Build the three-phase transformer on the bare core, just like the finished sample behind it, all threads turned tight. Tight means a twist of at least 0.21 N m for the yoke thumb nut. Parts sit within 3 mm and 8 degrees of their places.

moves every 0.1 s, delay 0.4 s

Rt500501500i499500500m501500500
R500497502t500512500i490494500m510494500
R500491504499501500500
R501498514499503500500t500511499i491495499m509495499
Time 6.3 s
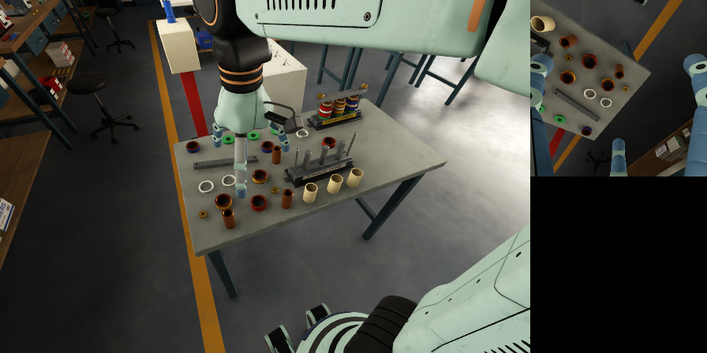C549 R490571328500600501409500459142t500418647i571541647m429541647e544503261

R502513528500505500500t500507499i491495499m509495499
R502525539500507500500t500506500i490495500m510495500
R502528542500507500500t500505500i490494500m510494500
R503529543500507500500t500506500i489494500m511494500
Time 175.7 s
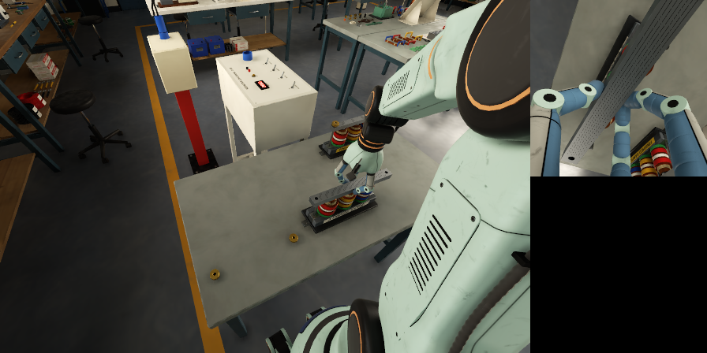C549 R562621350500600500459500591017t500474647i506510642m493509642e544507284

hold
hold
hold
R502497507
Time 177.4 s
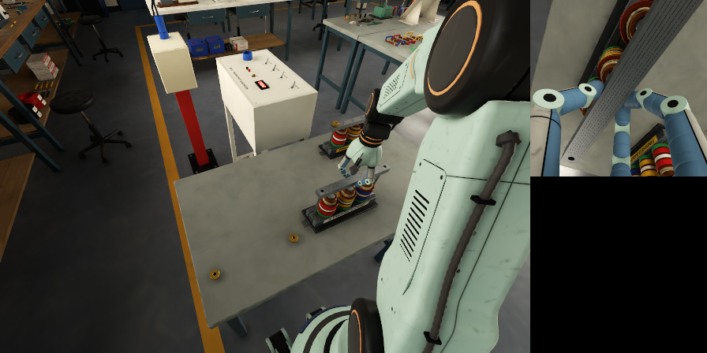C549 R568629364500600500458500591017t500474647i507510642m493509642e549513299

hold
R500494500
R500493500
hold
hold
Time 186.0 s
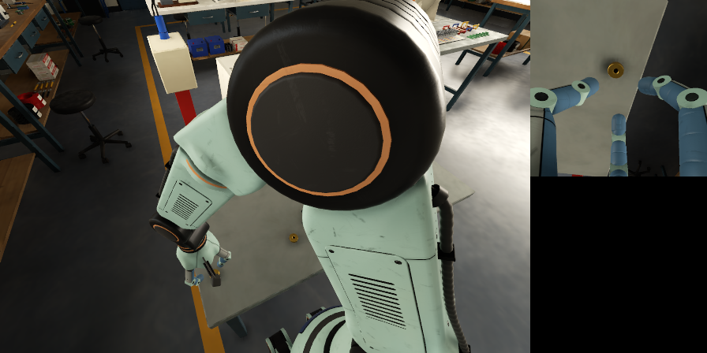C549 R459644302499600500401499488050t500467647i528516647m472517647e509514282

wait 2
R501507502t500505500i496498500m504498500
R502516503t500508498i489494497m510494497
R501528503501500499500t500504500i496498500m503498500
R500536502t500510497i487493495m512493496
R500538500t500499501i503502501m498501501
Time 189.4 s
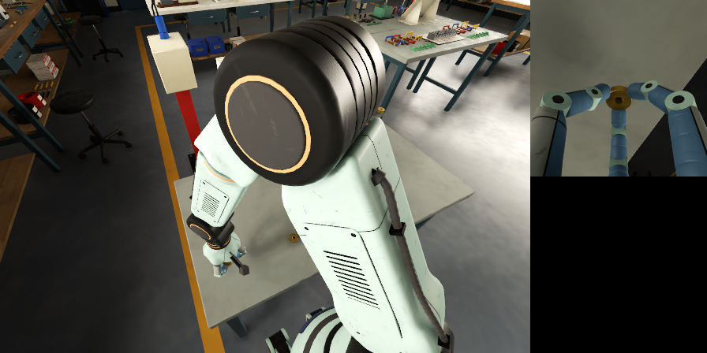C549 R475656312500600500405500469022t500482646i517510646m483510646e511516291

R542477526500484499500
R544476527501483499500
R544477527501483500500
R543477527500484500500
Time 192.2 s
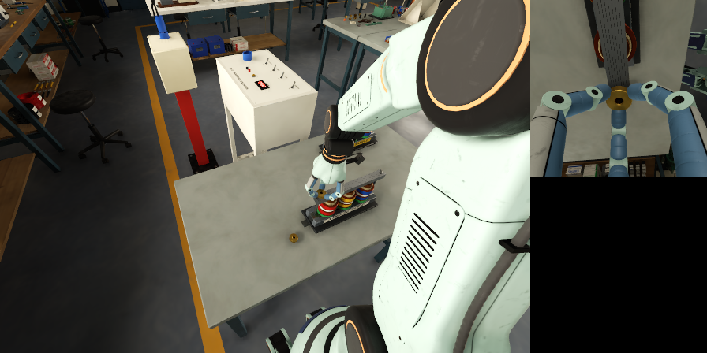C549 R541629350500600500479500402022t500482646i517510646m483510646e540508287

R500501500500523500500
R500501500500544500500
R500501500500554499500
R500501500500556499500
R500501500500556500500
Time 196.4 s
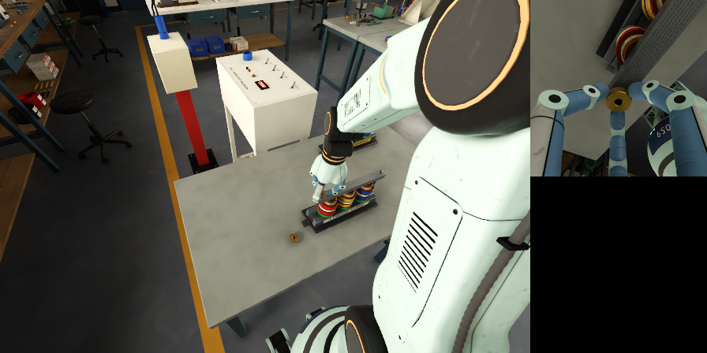C549 R541630350500600500554500416028t500478646i519511646m479510646e540508288

R500500500500445500500
R500500500500444500500m499501501
R500500500500446501500
R500500500500445501500
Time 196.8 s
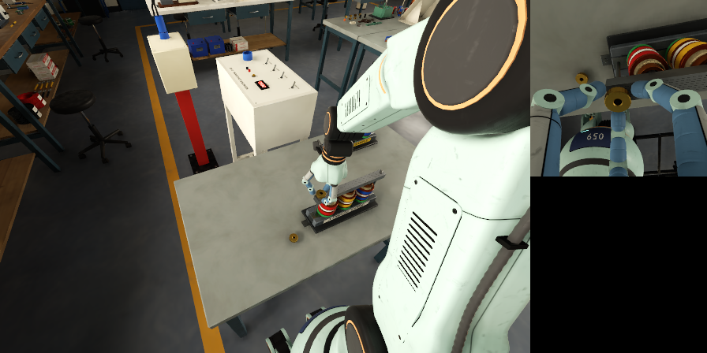C549 R541630350500600500599500484034t500475646i521512646m478512646e540508288

R500500500500444501500
R500500500500445500500
R500500500500444500500
R500500500500446501500
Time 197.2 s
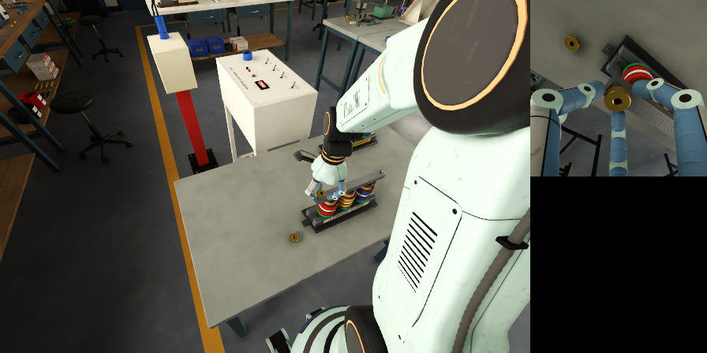C549 R541630350500600500571500570036t500474646i522513646m477513647e540508288

R500500500500445501500
R500500500500445500500
R500500500500445500500
R500500500500445501500
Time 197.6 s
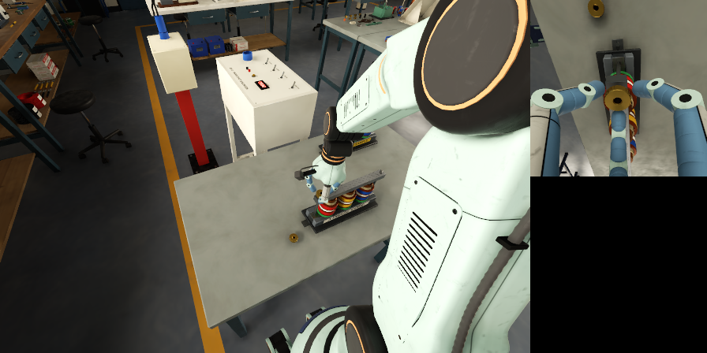C549 R541630350500600500496500600036t500474646i522513646m477513647e540508288

R500501500500445501500
R500500500501445500500
R500500500501445500500
R500500500500445500500
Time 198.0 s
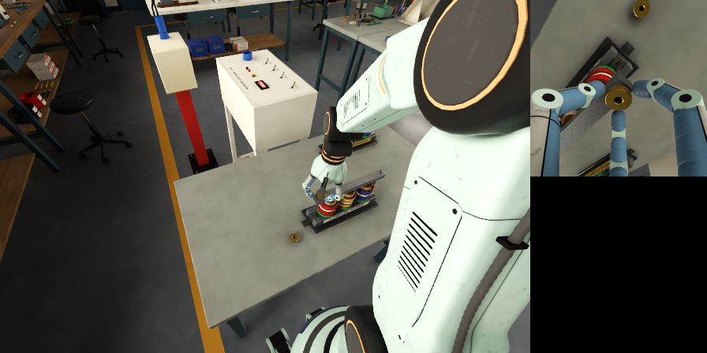C549 R541630350500600500424500565036t500474646i522513646m477513647e540508288

R500500500500446500500
R500500500500444500500
R500500500500445501500
R500500500500444501500
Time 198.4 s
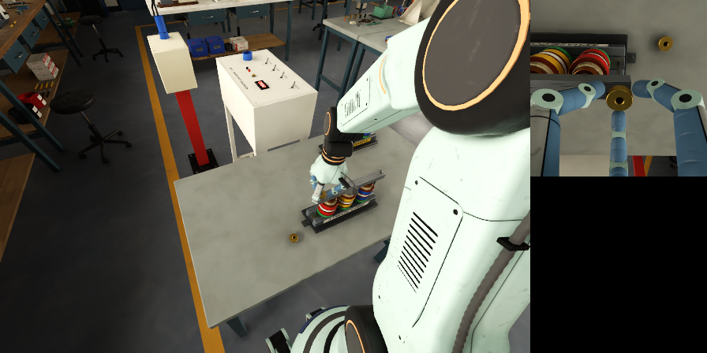C549 R541630350500600500401500488036t500474646i522513646m477513647e540508288

R500500500500448500500
R500500500500467500500
hold
hold
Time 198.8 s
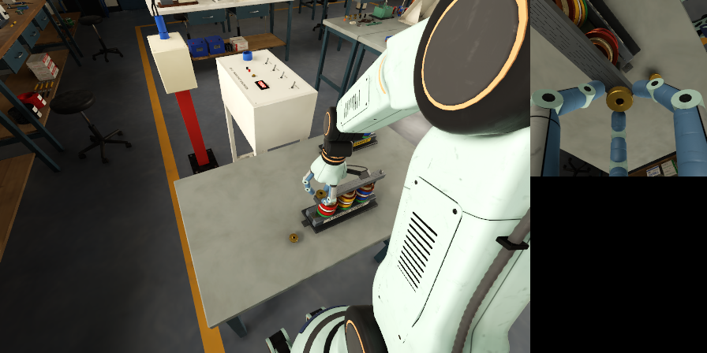C549 R541630350500600500442500419036t500474646i522513646m477513647e540508288

hold
R500500499t500504501i497498501m505497500
R499500498
Rt500504500i496498500m505497499
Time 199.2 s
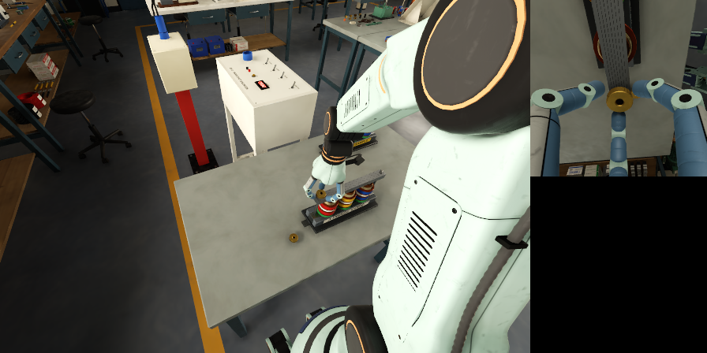C549 R541630350500600500478500402036t500474646i522513646m477513647e540508288

Rt500506500i495497500m505497500
Rt500502499i498499499m501499499
Rt500506498i493496497m507496497
Rt500509495i489494494m512493493
R501500500500503500500t500510495i489493494m513493493
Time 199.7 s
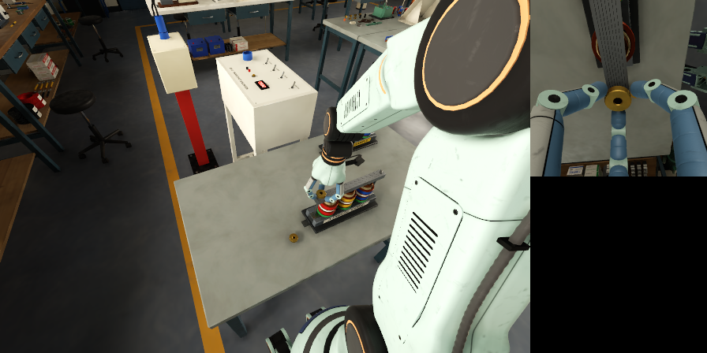C549 R541630350500600500477500403029t500478647i520511647m481511647e540508288

R501499500500523500500m512493494
R500499500500544500500i489494495m512493494
R500499500500554499500t500511496i487493494m514492493
R501499500500555499500t500512494i485492492m515491491
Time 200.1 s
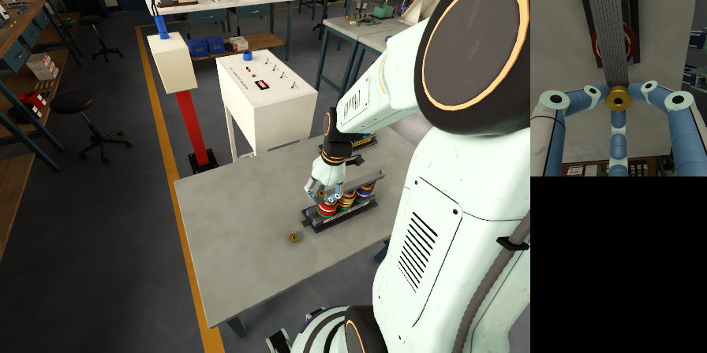C549 R541630350500600500476500403023t500480646i517510646m483509646e540508288

R501499499500555500500t500513494m516490491
R500499499500555500500
R500499499500557499500
R500499499500557499500
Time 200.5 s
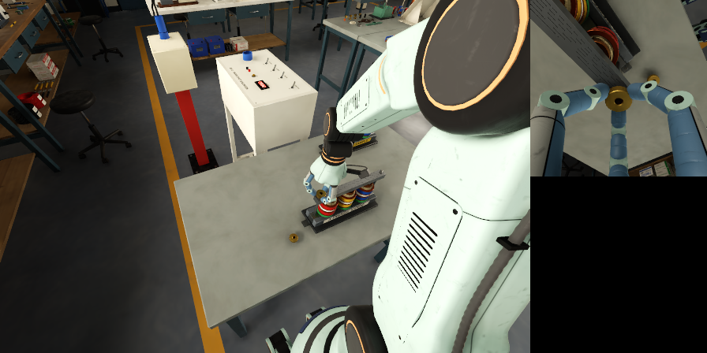C549 R541630350500600500417500445022t500481646i517510646m484510646e540508288

R500499499500556500500
R500499499500556500500
R500499499499555500500
R500499499499556500500
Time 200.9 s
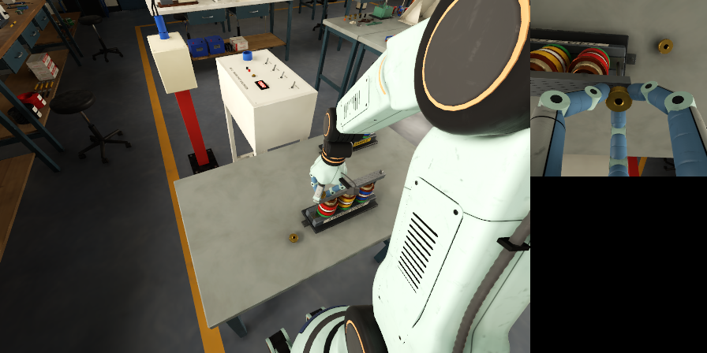C549 R541631350500600500401500514022t500481646i516510646m483509646e540508288

R500499499500555500500
R500498499500555500500
R500498500500556500500
R499499500500557499500
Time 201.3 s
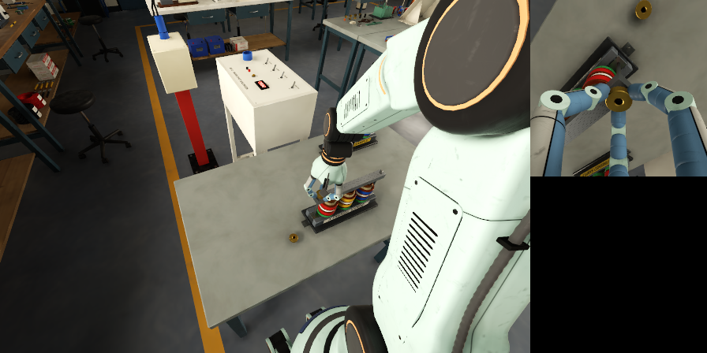C549 R541631350500600500453500588022t500481646i516510646m484509646e540508288

R499499500500555499500
R500498500500555500500
R500498500500556500500
R500499500500556500500
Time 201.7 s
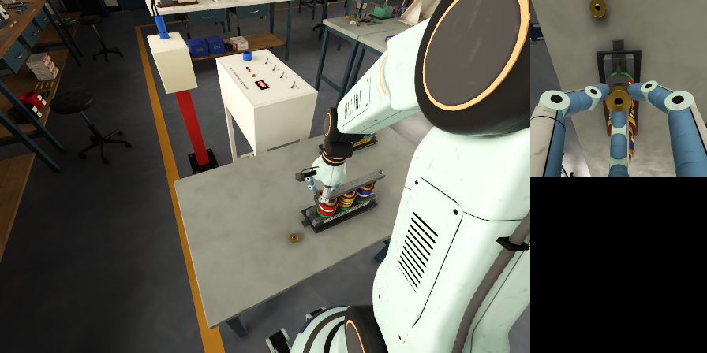C549 R541631350500600500535500594022t500481646i516510646m484509646e540508288

R500498500500555500500
R500498500500555500500
R500499500500556500500
R500498500500556499500
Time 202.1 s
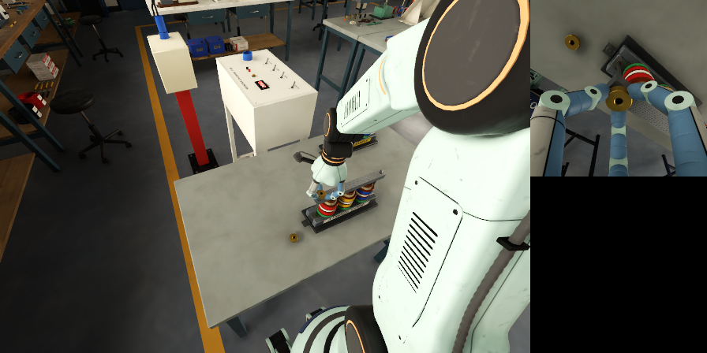C549 R541631350500600500593500537022t500481646i517510646m484509646e540508288

R500498500500556499500
R500498500500556500500
R500498500500556500500
R500498500500552500500
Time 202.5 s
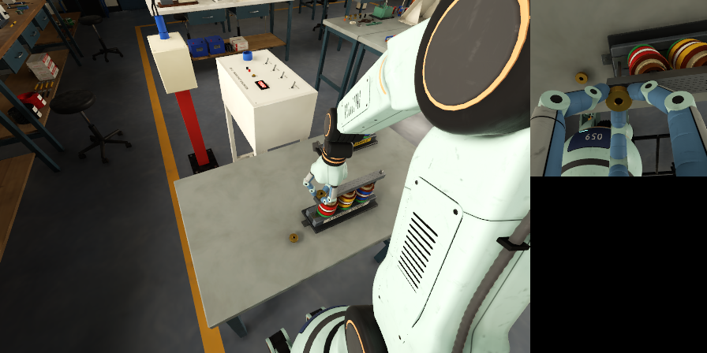C549 R541631350500600500590500457022t500481646i517509646m484509646e540508288

R501498500500533500500
hold
Rt500511495i487492493m515492492
Rt500512494i485491492m517491491
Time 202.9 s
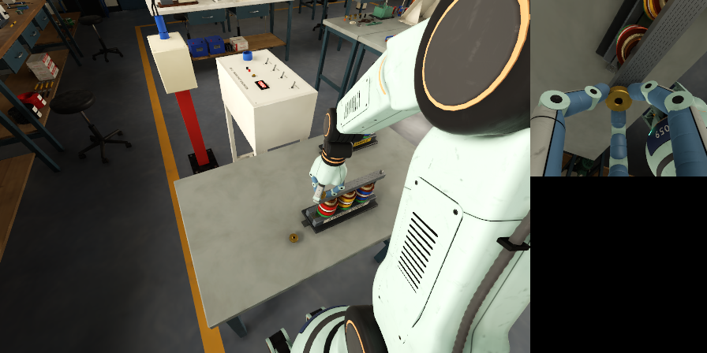C549 R541631350500600500529500404022t500481646i517510646m484509646e540508288

Rt500509496i488493494m513493494
R500498500500498500500t500503499i496498498m504498498
R500498500500492500500t500499500i501501500m499500500
R500498500500474500500t500497500i503502500m497501500
R500498500500455500500t500495500i504502500m497502500
R500499500500446500500t500496500
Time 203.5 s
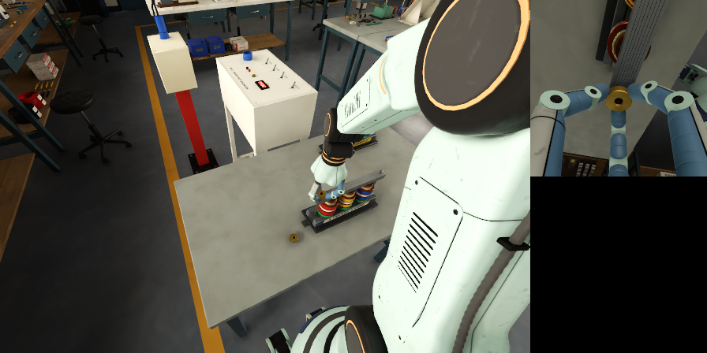C549 R541631350500600500520500402022t500480646i517510646m483509646e540508288

R500500500500445500500t500498500
R500501500500446500500t500499500i502501500m498502500
R501501499500446501500t500499500
R501500499500445501500
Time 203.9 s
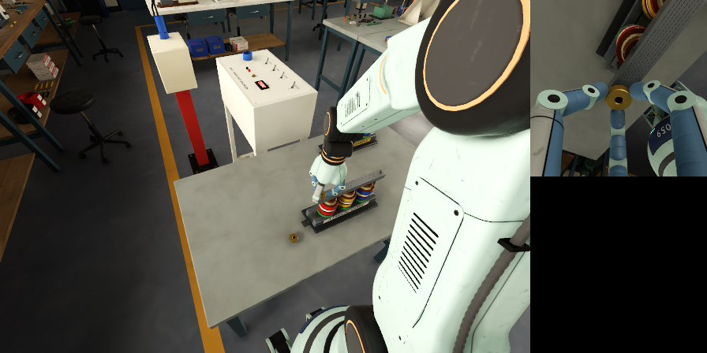C549 R541630350500600500554500416029t500477646i519512646m481510646e540508288

R500499500500444500500t500499500m499501500
R499500500500445500500i501500500
R500500500500446501500
R500500500500444501500m499500500
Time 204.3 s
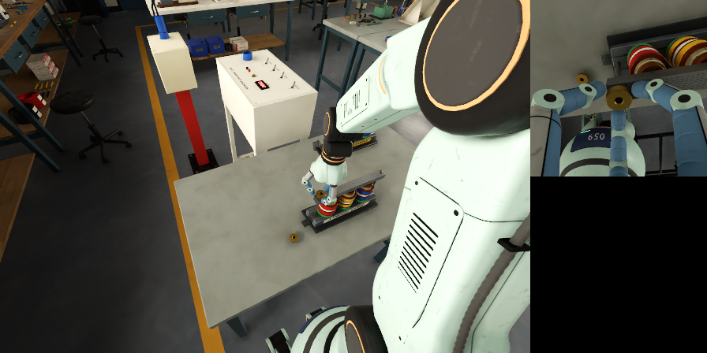C549 R541630350500600500600500493034t500475646i522513646m478512646e540508287

R500500500500444500500
R500500500500446500500
R500500500500445500500
R500500501500445501500
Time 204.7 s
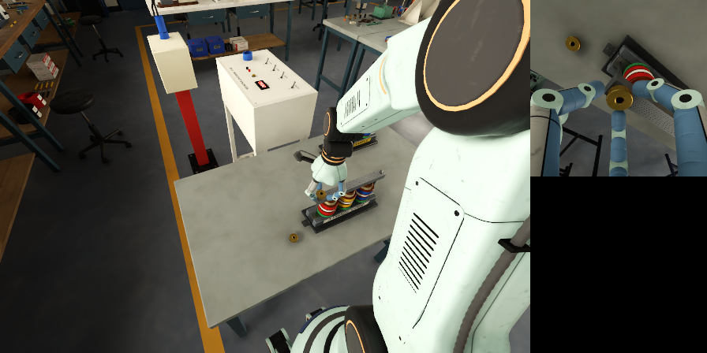C549 R541630350500600500579500561036t500474646i522513646m478513646e540508287

R500500500500445501500
R500500500500444500500
R500500500500445500500
R500500500500444500500
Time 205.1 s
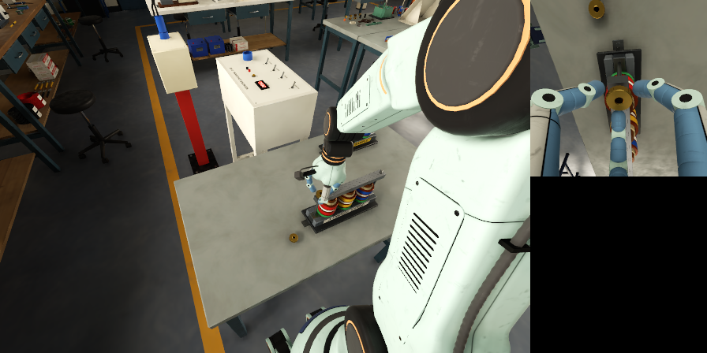C549 R541630350500600500498500600036t500474646i523513646m477513646e540508288

R500500500500445500500
R500500500500445501500
R500500500500444501500
R500500500500444500500
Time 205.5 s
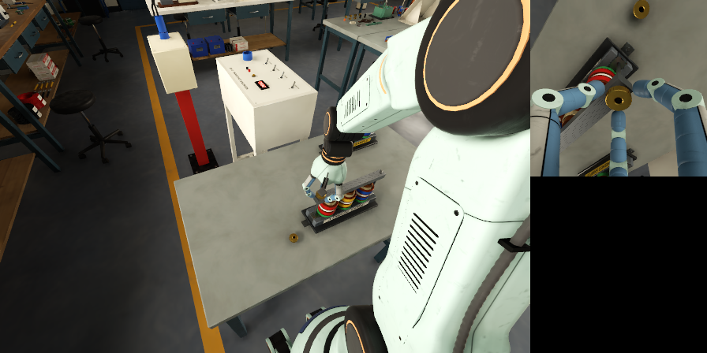C549 R541630350500600500431500572036t500474646i523513646m477513646e540508288

R500500500501445500500
R500500500500446501500
R500500500500445500500
R500500500500445500500
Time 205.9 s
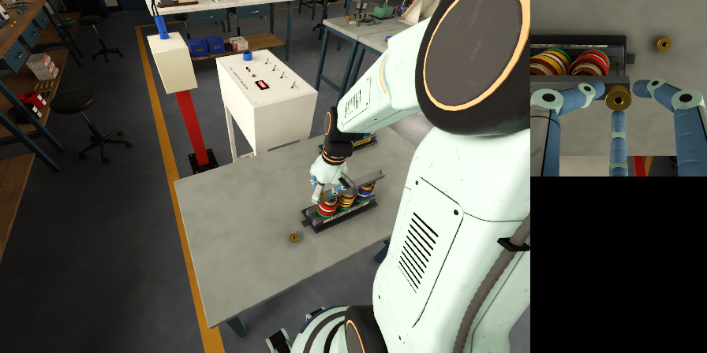C549 R541630350500600500401500487036t500474646i523513646m477513646e540508288

R500500500500449500500
R500500500500467501500
hold
hold
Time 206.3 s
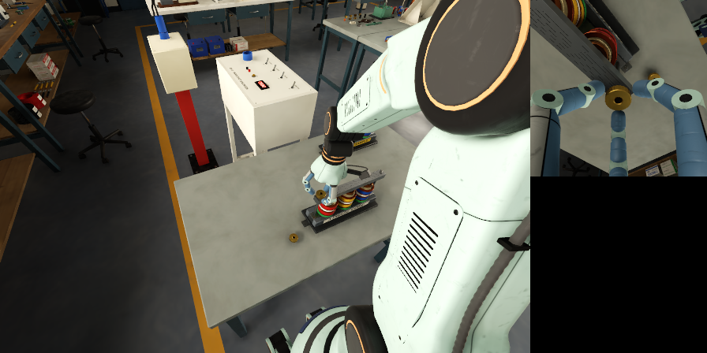C549 R541630350500600500442500418036t500474646i523513646m477513646e540508288

hold
R500501500t500504500i492495500m504498500
hold
Rt500504500i496498500m504498500
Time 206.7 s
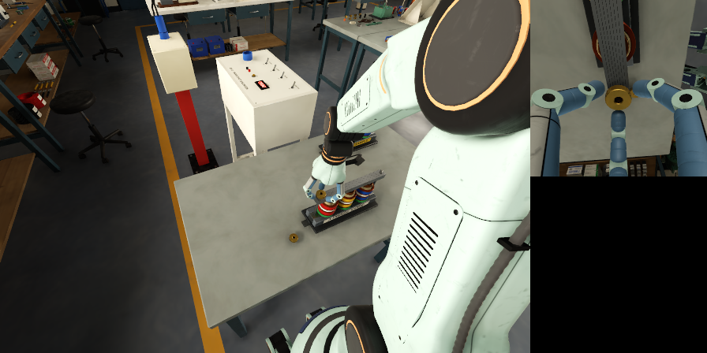C549 R541630350500600500478499402036t500474646i523513646m477513646e540508288

Rt500504500i500501500m504498500
Rt500504500i501501500m504498500
Rt500502500m504498500
Rt500503499i495497498m504498498
R500501500500503500500t500506497i489494495m508495495
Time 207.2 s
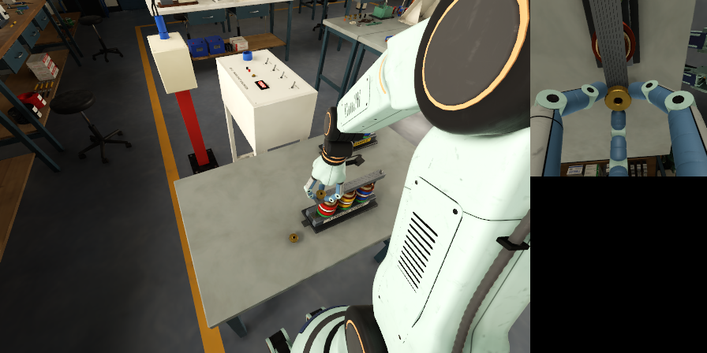C549 R541630350500600500478499403027t500478646i518510647m481511646e540508288

R500501500500523499500t500507497i489493495m509494495
R500500500500544499500t500508496i489493495m510494495
R500500500500553500500t500509496i488493494m511492494
R500500500500556500500t500511495i486493493m512491493
